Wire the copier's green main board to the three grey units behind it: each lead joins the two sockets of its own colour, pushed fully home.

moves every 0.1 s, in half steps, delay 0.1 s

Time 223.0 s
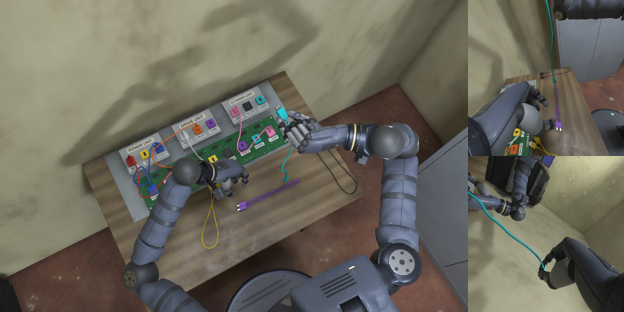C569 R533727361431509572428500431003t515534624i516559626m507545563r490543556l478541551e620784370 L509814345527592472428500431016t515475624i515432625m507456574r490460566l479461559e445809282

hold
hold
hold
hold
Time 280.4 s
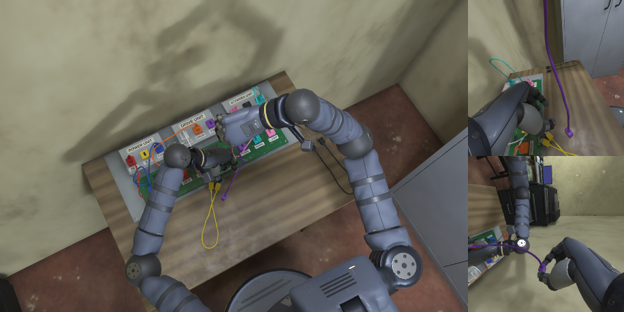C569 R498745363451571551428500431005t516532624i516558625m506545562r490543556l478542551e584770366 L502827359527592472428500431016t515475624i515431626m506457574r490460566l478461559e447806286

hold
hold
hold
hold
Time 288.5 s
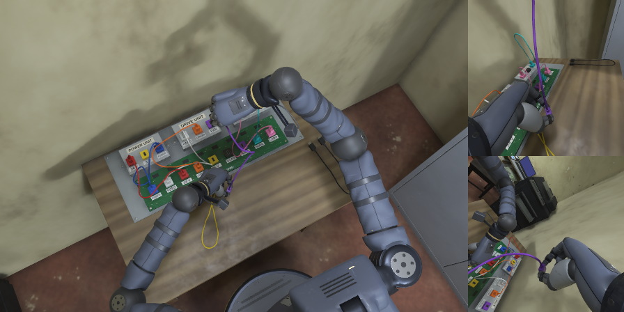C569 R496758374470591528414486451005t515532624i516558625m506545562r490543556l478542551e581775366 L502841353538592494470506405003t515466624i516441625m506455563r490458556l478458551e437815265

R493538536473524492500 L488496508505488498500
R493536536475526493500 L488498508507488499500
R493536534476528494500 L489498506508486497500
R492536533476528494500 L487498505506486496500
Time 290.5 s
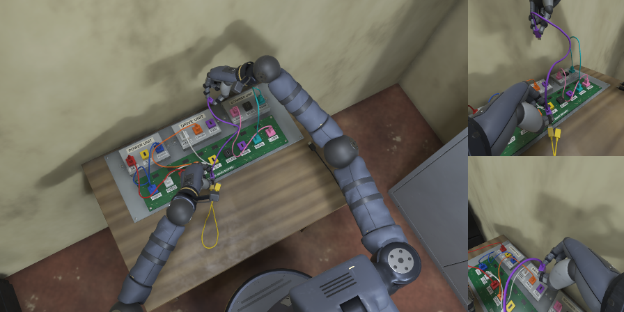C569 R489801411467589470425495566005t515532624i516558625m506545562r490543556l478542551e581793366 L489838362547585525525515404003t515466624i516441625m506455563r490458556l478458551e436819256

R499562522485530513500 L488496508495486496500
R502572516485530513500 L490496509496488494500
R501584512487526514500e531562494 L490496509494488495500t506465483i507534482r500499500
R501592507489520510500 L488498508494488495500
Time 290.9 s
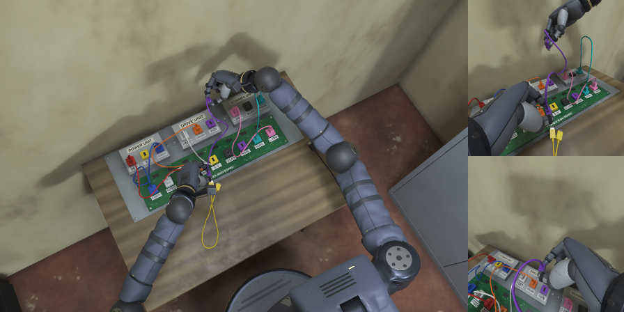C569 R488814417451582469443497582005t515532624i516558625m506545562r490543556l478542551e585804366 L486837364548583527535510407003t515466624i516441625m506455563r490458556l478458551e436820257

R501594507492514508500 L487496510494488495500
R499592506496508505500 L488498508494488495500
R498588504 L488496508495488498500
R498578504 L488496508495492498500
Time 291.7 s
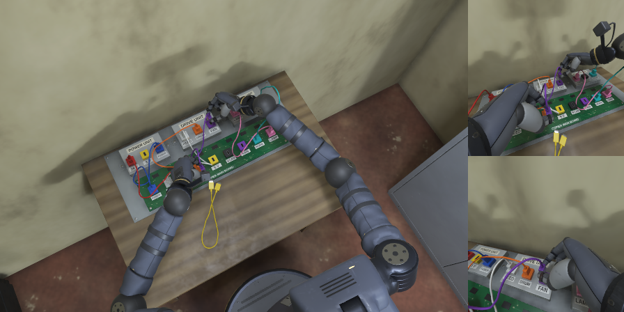C569 R487849419443577470453500588005t515532624i516558625m506545562r490543556l478542551e587822360 L481836368548583527548501412003t515466624i516441626m506455563r490457556l478458551e437819261

hold
hold
hold
hold
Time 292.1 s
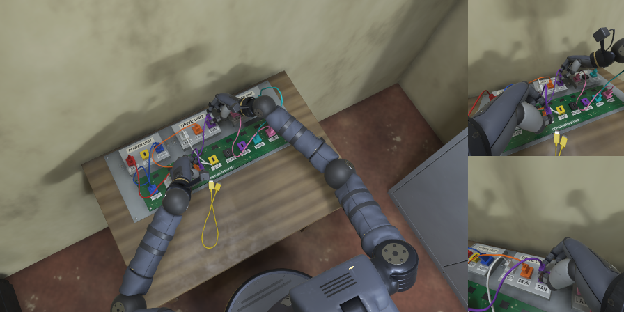C569 R487851419443577470453499588005t515532624i516558625m506545562r490543556l478542551e587823360 L481836368549583527548501412003t515466624i516441626m506455563r490457556l478458551e437819261

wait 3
R503506499
R504514500
R504516500
R503514499502500501500
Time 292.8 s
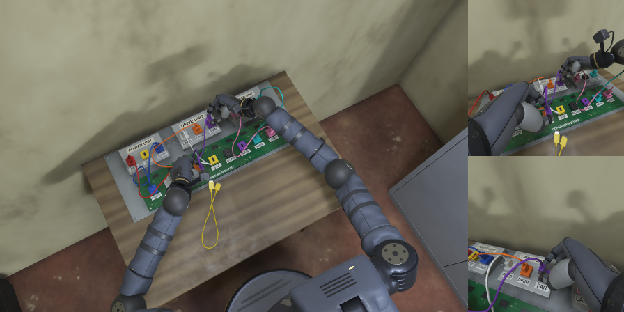C569 R488852419443577470453499588005t515532624i516558625m506545562r490543556l478542551e587823360 L481836368549583527548501412003t515466624i516441626m506455563r490457556l478458551e437819261

R501512498
R501512498
R501514498t501517495i503483494
R500514500t501521493i504480492
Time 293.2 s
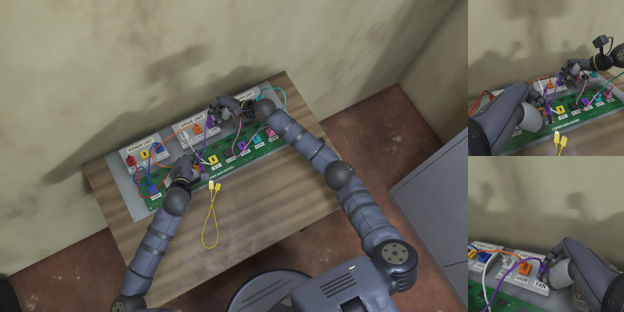C569 R488854419442577471453498588005t516532624i516558625m506545562r490543556l478542551e588825359 L481836368549583527548501412003t515466624i516441626m506455563r490457556l478458551e437819261

Rt501524491i504477490
Rt502527489i504473487
R500510500t502530486i501471484
Rt503533485i504468482
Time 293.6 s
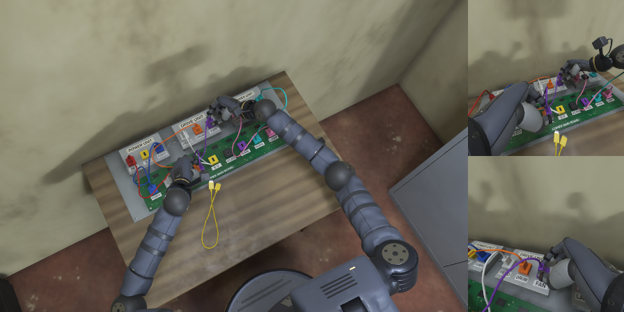C569 R488855419442576471453498588004t516533624i518558625m506545562r490543556l478542551e587825359 L481836367548583527548501412003t515466624i516441626m506455563r490457556l478458551e437819261

hold
hold
hold
R503516499496502498500
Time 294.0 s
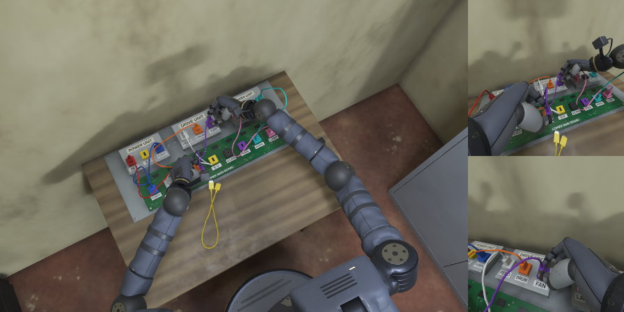C569 R488855419442576471453498588004t516533624i517558625m506545562r490543556l478542551e587825359 L481836367548583527548501412003t515466624i516441626m506455563r490457556l478458551e437819261

R503522497
R503526497496502498500
R503530497495502498500
R502534496
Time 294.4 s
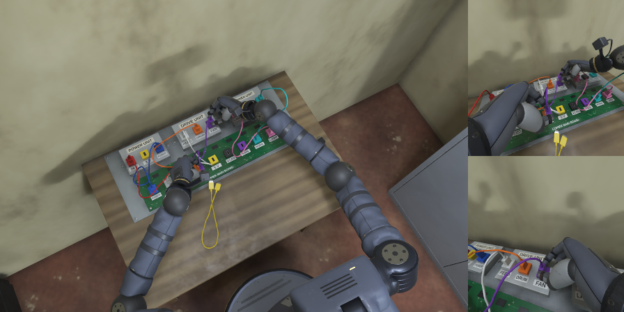C569 R488855419441576471455499589004t516533624i517558625m506545562r490543556l478542551e588825359 L481836367548583527548501412003t515466624i516441626m506455563r490457556l478458551e437819261

R502536496
R502536496497500497500
hold
hold
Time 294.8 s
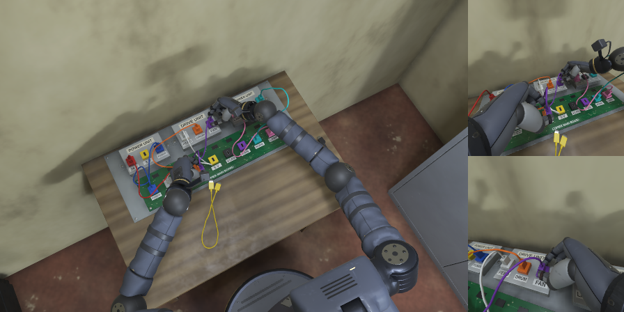C569 R488857419441575471455499590004t516533624i517558625m506545562r490543556l478542551e587826358 L481836367548583528548501412003t515466624i516441626m506455563r490457556l478458551e437819261

hold
hold
R501518498t501517494i502482493
R499508502t500499500i500499500
R499506502t500499500i500501500 L498502504499500502500
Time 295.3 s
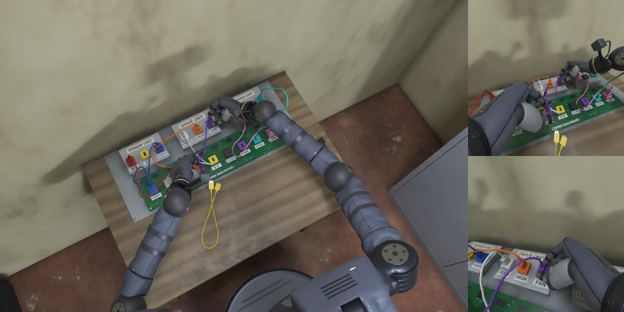C569 R488856419442576471455500589004t516533624i516559625m506545562r490543556l478542551e587826358 L481836367548583527548501412003t515466624i516441626m506455563r490457556l478458551e437819261

Rt500498500i501503500 L501500503498500504500
R503502499t500498500i500504500
R507494503t500496500i500506500m500500502r500499502l500499501 L505500504497498503500
R514480508i499505500m500499507r500500504l501497503 L509502510496498505500
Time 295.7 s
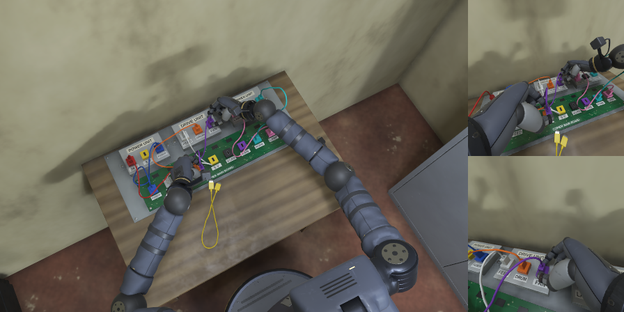C569 R488856419442576470455501589009t516530624i516563625m506545562r490543556l478542551e587825359 L481836368547584527548501413003t515466624i516441626m506455563r490457556l478458551e438818262

R521464512m500499508r500499505l500499504 L517502516498498504500
R525446513500500500500t499499500i499501500m500498508r500497505l500499503e523478517 L528502521498498504500
R523432512501500498500m500500505r500497504l500501504e522468521 L532502527498498504500
R515416507503498499500m500500503r500498503l501499504 L534502531500500504500
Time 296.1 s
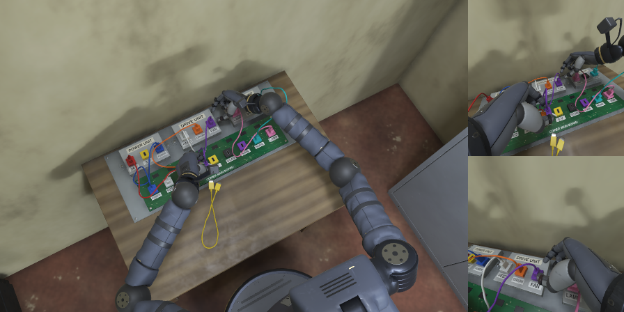C569 R493847422442576470455501589013t515527624i516567625m506543571r490541562l478540555e591822361 L485836372544586526550500413003t515466624i516441626m506455563r490457556l478458551e440818268

R507408503501498498500m500500502r500500502l501499504 L534504531498500504500
R504402500502498496500r500500502 L533504530498498504500
R506402492m500500501 L533502530500498504500
R513420475502500496500r500501501 L535502529498498504500t507466483i507534481e524492539
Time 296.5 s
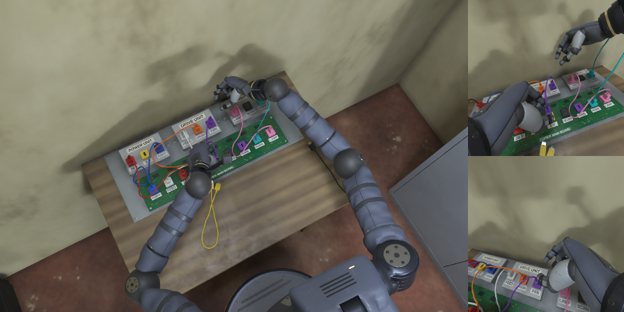C569 R495826422444578471454501589014t515526624i515567625m506543574r490540565l479539559e592814365 L492837379541588525550501414003t515466624i516441626m506455563r490457556l478458551e445819277

R521440457 L534502531498498504500
R536464439501498498500 L534502531498498504500
R548486427501498498500e571520499 L537504530498500504500
R558504434502498496500e577522495 L536502532498500504500t502466484
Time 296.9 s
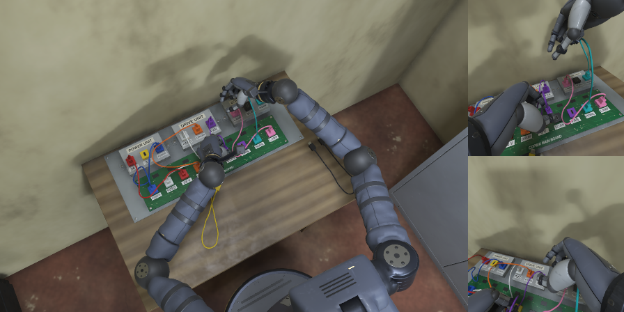C569 R501815412446579472454500589014t515526624i515567625m506543574r490540566l479539559e600812367 L500838386539589524551501414003t519466624i516441626m506455563r490457556l478458551e451817285

R566514451e577522490 L534502531499498506500
R575524474501498498500 L533502530
R582532493501498498500 L533504530498498504500
R587538502499496497500 L531512529498498504500t500465483i507536480
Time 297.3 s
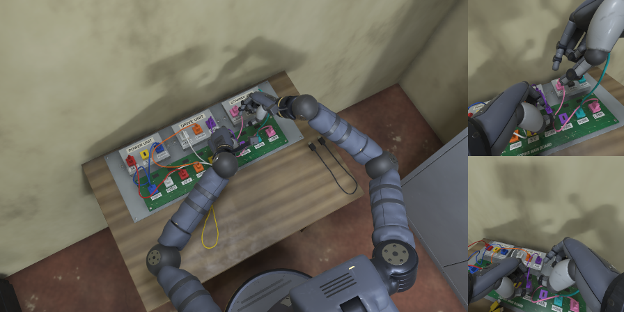C569 R517818403447581473454499589014t515526624i515567625m506543574r490540566l479539559e617816365 L507839393536591523552502415002t520466624i516441626m506455563r490457556l478458551e459816293

R588540504499496497500 L529524524498500504500
R587538506502498496500 L522542519
R585536505 L516552514499498502500
R579534505501498498500 L509554509e515516500
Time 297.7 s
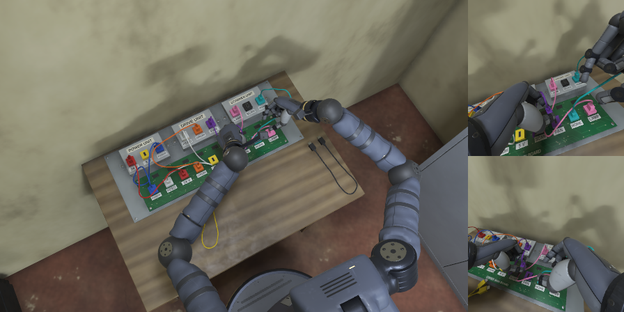C569 R536827404449582473452500588014t515526624i515567625m506543574r490540566l479539559e635819359 L513846398533592522552501415003t519466624i516441626m506455563r490457556l478458551e466817298

R570530505502498496500 L506548505
R551522503 L501532503
R530514500 L500518500
R513506501
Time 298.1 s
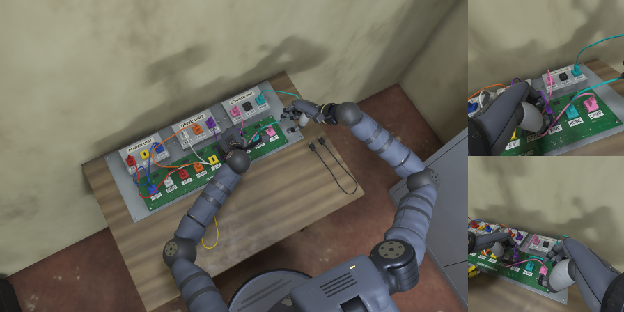C569 R550833405451583473452500588014t515526624i515567625m506543574r490540566l479539559e648818353 L514855399533592522553502415003t519466624i516441626m506455563r490457556l478458551e469820298

hold
hold
hold
hold
L499508497502510505500t501467484i507535481
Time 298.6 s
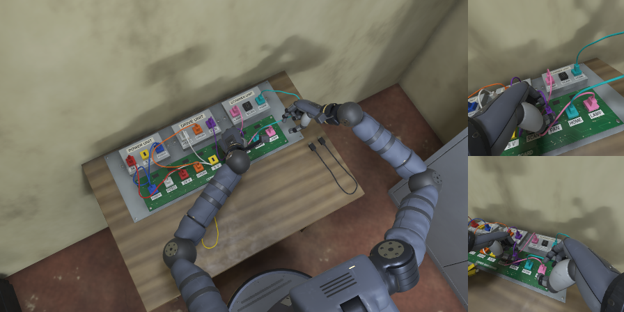C569 R551833405451583473452500588014t515526624i515567625m506543574r490540566l479539559e649818352 L514855399533592522553502415003t519466624i516441626m506455563r490457556l478458551e469821298

L496514498505518509500t500468485i506534482
L496516498507520510500t500469486i506533484
L498514499506516507500i507532484
L501512498503508503500t500470487i506532484
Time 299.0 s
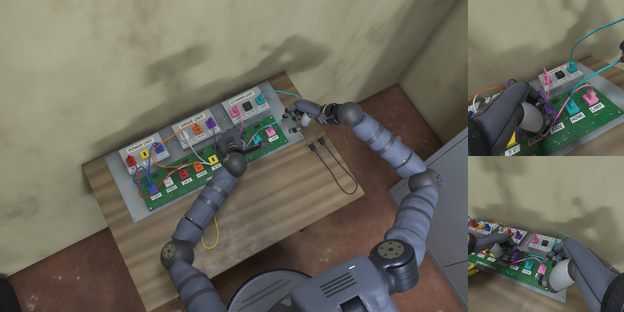C569 R551833405451583473452500588014t515526624i515567625m506543574r490540566l479539559e649818352 L514858399530593522542508409003t519466624i516441626m506455563r490457556l478458551e468821297

L501512498
L499512497
L499512497
hold
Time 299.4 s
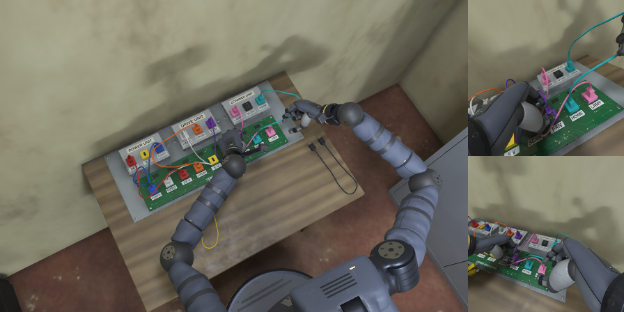C569 R551833405451583473452500588014t515526624i515567625m506543574r490540566l479539559e649818352 L514859399529593522540509409002t519465624i516440626m506455563r490457556l478458551e467822296

L501512498
hold
hold
hold
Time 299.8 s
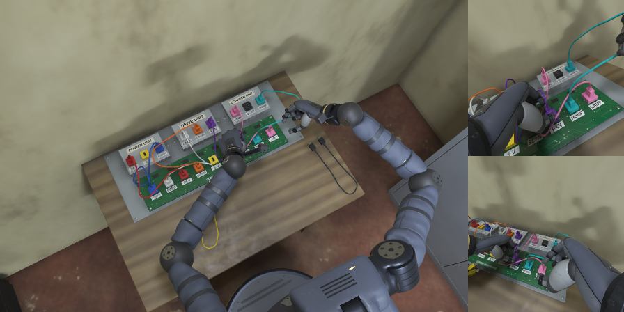C569 R551833405451583473452500588014t515526624i515567625m506543574r490540566l479539559e649818352 L514859399530593523540510409002t519465624i516440626m506455563r490457556l478458551e467822296

L499516497497502501500t501466484i508536481
L500522496499506502500t501465483i508537480
L500526496499506502500
L502528496497504501500
L500532496
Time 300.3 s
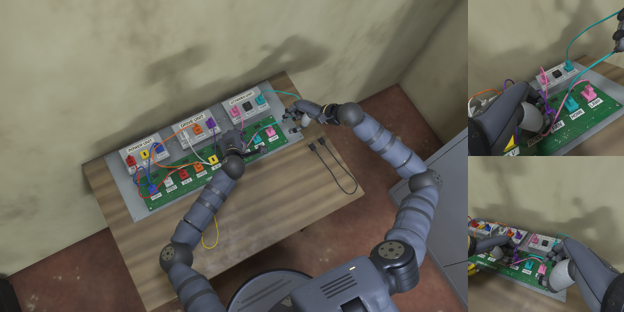C569 R551833405451583473452500588014t515526624i515567625m506543574r490540566l479539559e649818352 L514860399530593523537511408002t519465624i515440626m506455563r490457556l478458551e467823295

L500536496
hold
hold
hold
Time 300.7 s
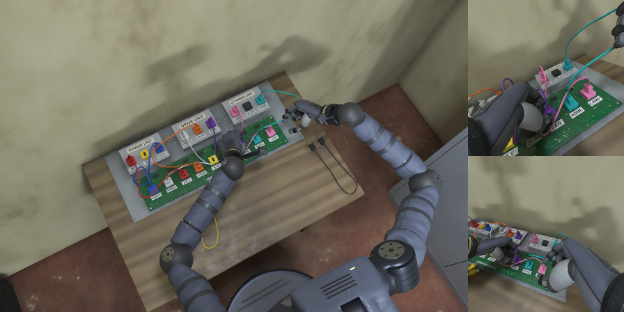C569 R551833405451583473452500588014t515526624i515567625m506543574r490540566l479539559e649818352 L514861398530593523536511407001t520464624i515439626m506455563r490457556l478458551e467823295

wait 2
R510502493503496499500 L501516498t500470486i507535482m500500501
R522502481505492498500 L500506500t498485494i504519492m500502503r500501504l500500502
R536500463510486498500 Lt496503499i500500498m500500506r501504506l501503505
R549498449515478496500 L501506498t496510500i499492499m500501506r500502505l501503507
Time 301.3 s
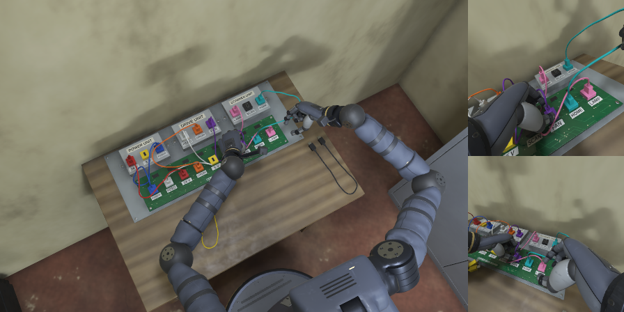C569 R553834403452584474449498586014t515526624i515567625m506543574r490540566l479539559e652817350 L514861399530593522536510407002t519465624i516439626m506456564r490457557l478458551e467823295

R553500449518474495500 L499500497t495511501i498491500m500500505
R547500458519472496500 L494490495i499492500m500500502r500500502l500500504
R536502474521470496500 L484476493500502500500t499503501i500497500m500500502r500500502l500500502e480484496
R524504491523472497500 L478464490500506500500i500501500m500500502r500500502e472476494
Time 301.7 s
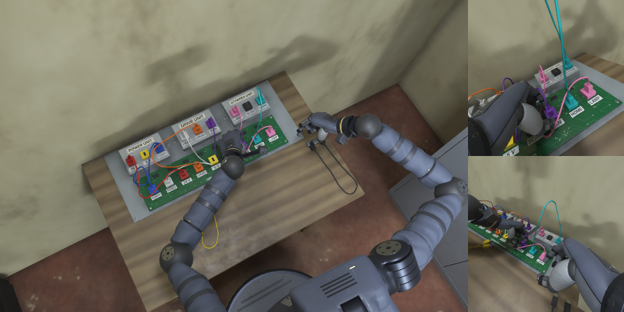C569 R565834393460589477434489574014t515526624i515567625m506543574r490540566l479539559e665810342 L513860398529593521536510407016t515475624i515431625m506456570r490460562l479461558e466823295

R514506502523472497500 L478448486498510499500m500500502r500500502
R512508508523472497500 L479432484498514499500m500500502r500500502
R512508508523474497500 L488424484498516499500m500500502
R513506506526474496500 L498422484498518499500
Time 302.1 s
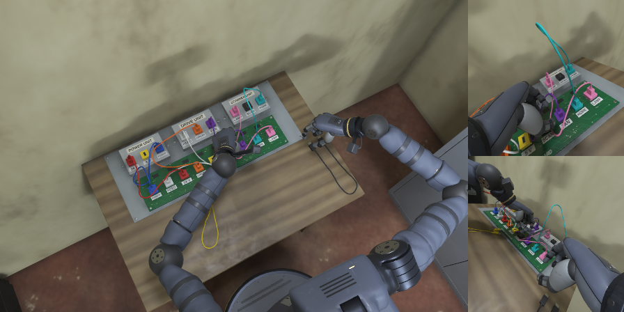C569 R569835393466593486419479555014t515526624i515567625m506543574r490540566l479539559e668808340 L509849395531593518529509405016t515475625i515431625m507457573r490460565l478461560e459817293

R515506507528474497500e507494494 L504432482497520501500
R515508507527476499500 L508450482496520498500
R513508506527476499500 L508472482496518498500
R513506506529476500500 L508488482498518499500
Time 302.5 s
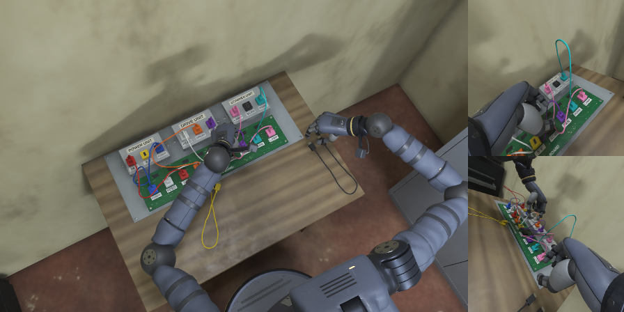C569 R572837394469595499410471534014t515526624i515567625m506543574r490540566l479539559e669807339 L509834391534593512515507401016t515475625i515432625m507457574r490460566l478461560e456810293

R513506506529478500500 L508494482498518499500
R513508506529478498500 L509494480496518498500
R513508506529478498500 L509494480498520499500e493492497
R513508506529480500500 L509496480498520499500
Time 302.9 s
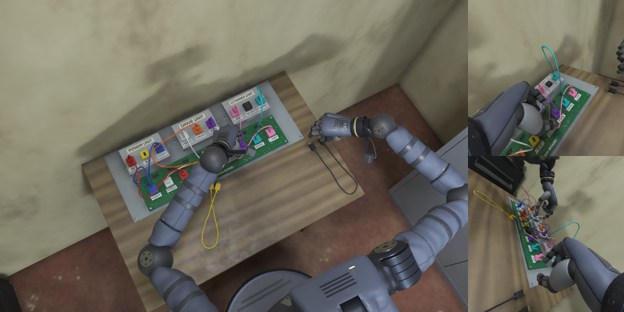C569 R575838396469594514406467510014t515526624i515567625m506543574r490540566l479539559e671808337 L511832386535593505501505400016t515475625i515432625m507457574r490460566l478461560e454809292

R515508505529480498500 L509494480498518499500
R515508505531480499500 L511494481498518499500
R515508507531482499500 L511494481496518498500
R513510506531482499500 L509494480496518498500
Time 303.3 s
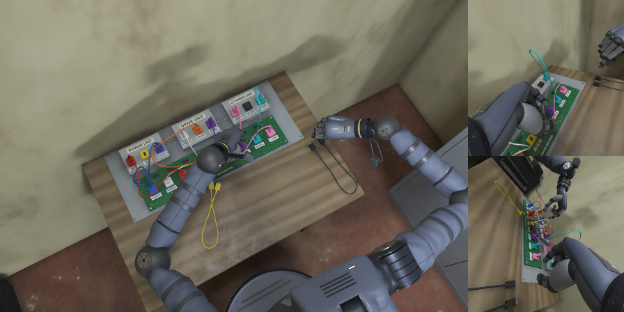C569 R578840398466589530406468488014t515526624i515567625m506543574r490540566l479539559e673808334 L514831382536593499487504401016t515475625i515432625m507457574r490460566l478461560e453808291

R513510506531482499500 L508494482498520499500
R515508505532484497500 L508494482498520499500
R515508505532484497500 L511494481498518499500
R513510506534484498500e504520482 L511494481498518499500
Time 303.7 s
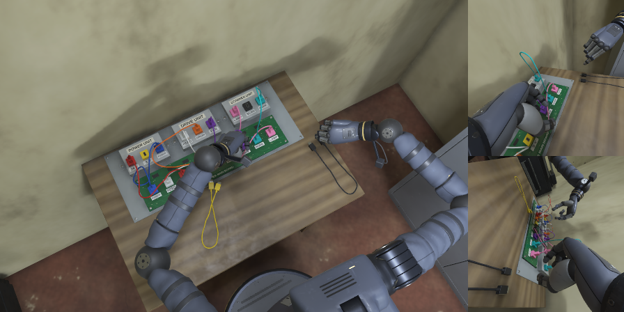C569 R581841400462580546409474469014t515526624i515567625m506543574r490540566l479539559e674810331 L516830377536593492472502404016t515475625i515432625m507457574r490460566l478461560e453808291

R515518507534484498500e502524481 L511494481496518498500
R515526507532486497500e498534479 L509494480496518498500
R515542507533488495500 L509494480498518499500
R515558507531488494500 L511494481498518499500
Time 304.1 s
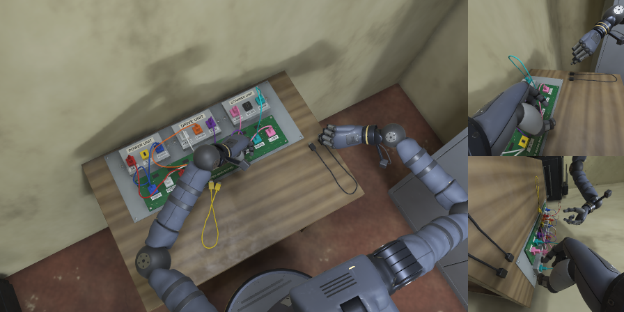C569 R584845402457567560413486453014t515526624i515567625m506543574r490540566l479539559e674816326 L518828373535592485459501409016t515475625i515432625m507457574r490460566l478461560e453808291

R513564506526490496500 L510494483498514499500
R510562507519492497500 L507496485498510499500
R507546503510496498500 L505498489500506500500
R504528502 L503498493
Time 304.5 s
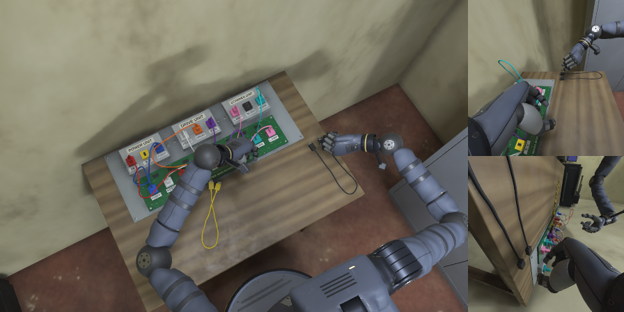C569 R587858404453555569417499445014t515526624i515567625m506543574r490540566l479539559e671828321 L520827369534592481449500414016t515475625i515432625m507457574r490460566l479461560e453808292

R502514501e498502499
R500504500500500500500e502496501 L499500497
hold
hold
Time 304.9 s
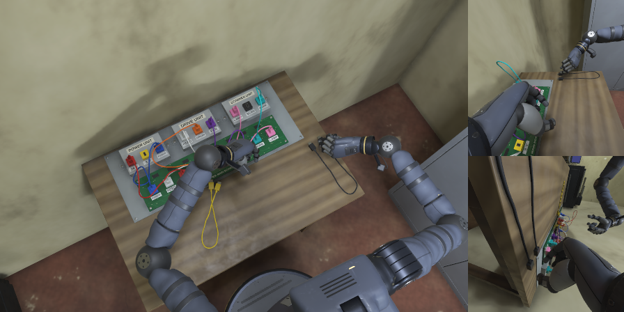C569 R587862405453554570417500444014t515526624i515567625m506543574r490540566l479539559e670830320 L520827368533592480449501414016t515475625i515432625m507457574r490460566l479461560e453808292

hold
hold
R500506500
R500516500
R500526500499498497500
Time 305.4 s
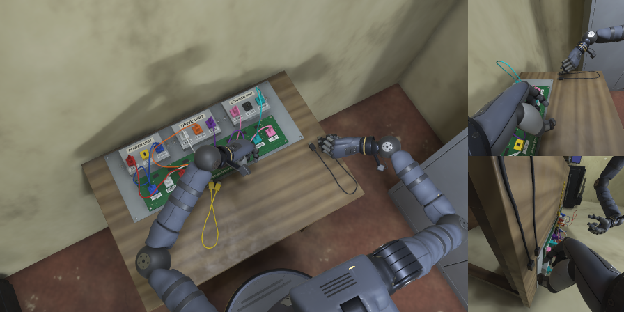C569 R587863405453554570417500444014t515526624i515567625m506543574r490540566l479539559e670830320 L520827368533592480449500414016t515475625i515432625m507457574r490460566l479461560e453808291

R502530501
R502526501498500499500
R501520498
hold
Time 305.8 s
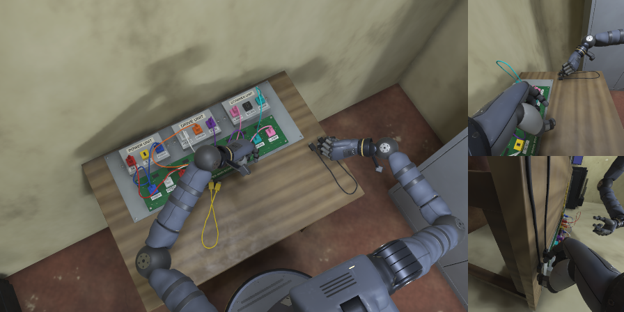C569 R588868405453555569417500444014t515526624i515567625m506543574r490540566l479539559e668833320 L520827368533592480449500414016t515475625i515432625m507457574r490460566l479461560e453808291

hold
Rt500503501i500496500
Ri500495500
Rt500504500i500495500
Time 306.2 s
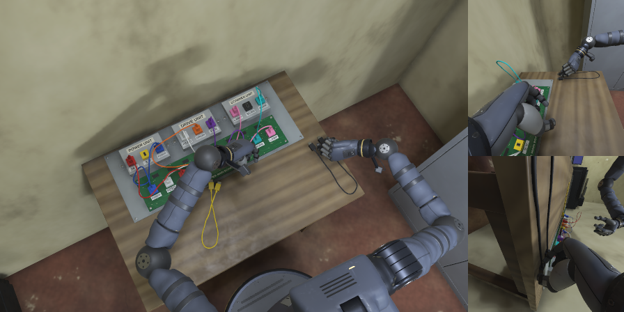C569 R588869404453556569417500444012t515528624i515565626m506543574r490540566l479539559e668833319 L520827368533592480449500414016t515475625i515432625m507457574r490460566l478461560e453808291

Rt500505500i500495500
Rt500506500i500495500
Ri501494500
Rt501507497i502492497
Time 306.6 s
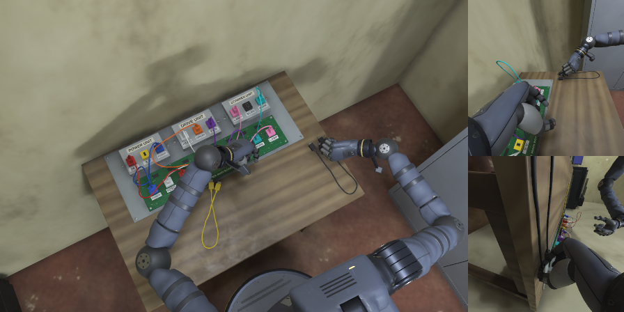C569 R588869404453556569417500444005t515532625i515561626m506543574r490540566l479539559e668833319 L520827368533592480449500414016t515475625i515432625m507457574r490460566l479461560e453808291

Rt502520492i504479491m500500497r500500498l500501498
Rt504532485i506468483r500500497l501500497
Rt504535483i506467482m500500497l501500497
Ri506467482m500500497r500500497l501500497
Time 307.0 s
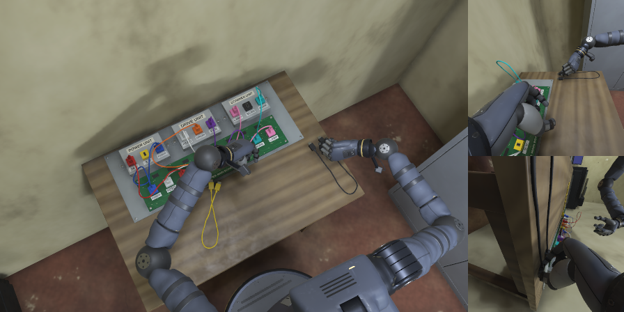C569 R588869404453556569417500444003t515533624i516559625m506543571r490540563l479539557e668833319 L520827368534592480449500414016t515475625i515432625m507457574r490460566l479461560e453808291

Rt505534484m500500497r500500497
Rm500500497l500500498
Rt506534484m500500497r500500497l500500498
hold
Rm500500497r500501497l500501498
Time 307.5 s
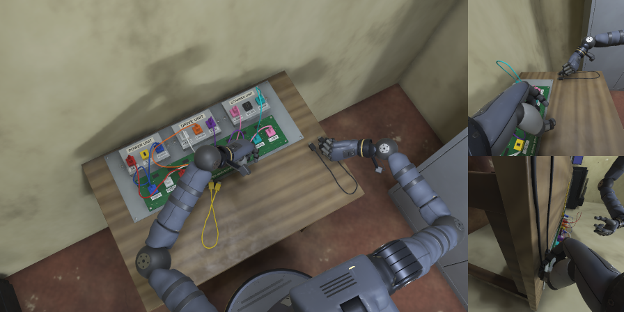C569 R588869404453556569417500444003t514534624i516559625m507544567r490540559l479539554e668833319 L520827368534592480449500414016t515475625i515432625m507457574r490460566l478461560e453808291

R500494500 L502500501
R498486499m500500497 L504500502
R495468498m500501498r499501499l500501499 L505500502
R490450498e515472511 L505498502
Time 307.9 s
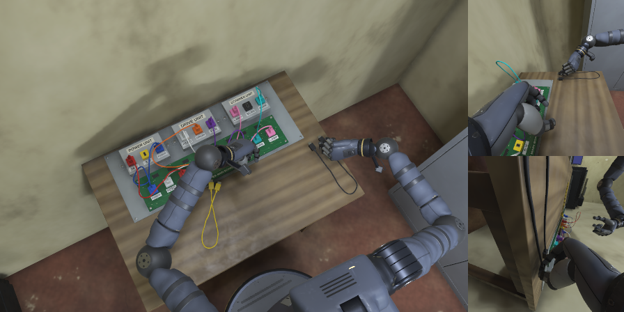C569 R587867404453556569417500444003t514534624i516559625m507544564r491541557l479540552e668833320 L521827368534592480449500414016t515475625i515432625m507457574r490460566l479461560e453808292

R480432496500496500500e515462520 L507498503
R471420491498494499500r500501499l500501499e512458527 L507500503
R465412489498492499500e508456532 L509500504
R463408490498490499500e503456537 L509500504
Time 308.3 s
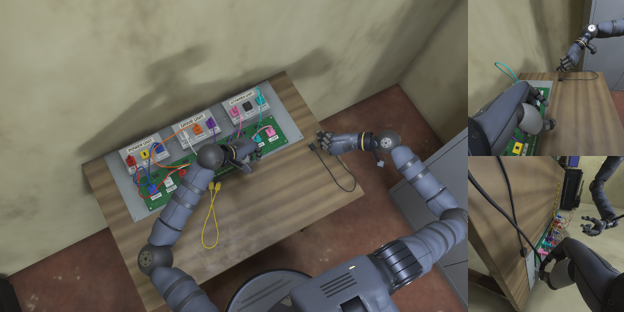C569 R582851403452556567419500441003t514534624i516559625m507545563r490542556l478542551e671825324 L523827369533592480449500414016t515475625i515432625m507457574r490460566l479461560e454808293

R463406490498490499500 L508500506
R463408490498488499500 L508500506
R461408489500488500500 L509500504
R461406489500490500500 L509500504
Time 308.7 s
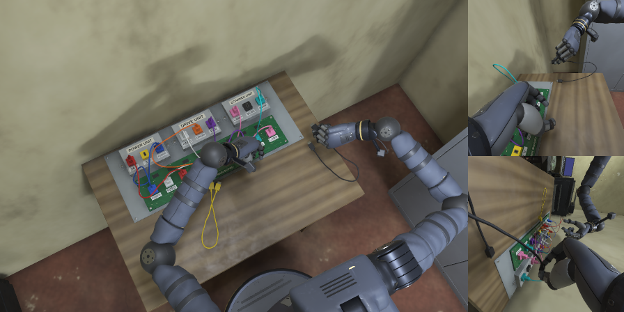C569 R574831400447558562424500435003t514534624i516559625m507545563r490542556l478542551e671816332 L525827370533592480449500414016t515475625i515432625m507457574r490460566l479461560e456808294

R463406490499490502500 L509498504
R463408490501488503500 L509498504
R461408489501488503500 L509500504
R461406489501490503500 L508500506
